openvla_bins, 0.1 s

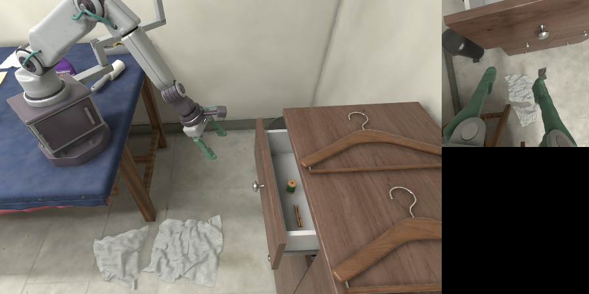R -15 -10 814, 47 58 66, -35 81 -46, 70. Camera 751, -4 -68 -74

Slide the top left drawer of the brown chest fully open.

134 138 127 133 129 121 179
